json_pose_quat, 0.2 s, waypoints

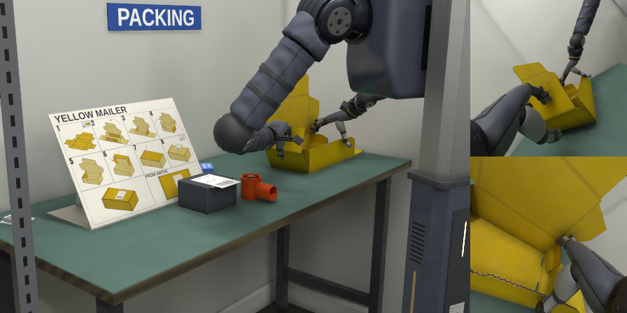R 645 -222 64, 15 5 -99, 93 32 16, 96, tips 15 -37 106, 21 130 107, 4 131 108, -13 131 104, -31 125 83. L 506 55 104, 49 -51 -71, -49 51 -71, 62, tips 15 -8 125, 24 -85 125, 6 -86 125, -10 -40 66, -21 -39 60. Base. Camera -991 974 486, 87 -43 -23, -44 -90 0
{"right": {"position": [0.645, -0.222, 0.064], "rotation": [0.048, 0.581, 0.810, 0.067], "gripper": 0.096, "thumb": [0.015, -0.037, 0.106], "index": [0.021, 0.130, 0.107], "middle": [0.004, 0.131, 0.108], "ring": [-0.013, 0.131, 0.104], "little": [-0.031, 0.125, 0.083]}, "left": {"position": [0.506, 0.055, 0.104], "rotation": [0.142, -0.347, 0.856, -0.355], "gripper": 0.062, "thumb": [0.015, -0.008, 0.125], "index": [0.024, -0.085, 0.125], "middle": [0.006, -0.086, 0.125], "ring": [-0.010, -0.040, 0.066], "little": [-0.021, -0.039, 0.060]}, "base": [0.000, 0.000, 0.000]}

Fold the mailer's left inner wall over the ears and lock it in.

{"right": {"position": [0.642, -0.223, 0.053], "rotation": [0.036, 0.582, 0.811, 0.053], "thumb": [0.015, -0.036, 0.106], "middle": [0.005, 0.119, 0.113]}, "left": {"position": [0.537, 0.006, 0.104], "rotation": [0.131, -0.320, 0.867, -0.360], "index": [0.023, -0.085, 0.126], "middle": [0.006, -0.086, 0.126]}, "base": [0.000, 0.000, 0.001]}
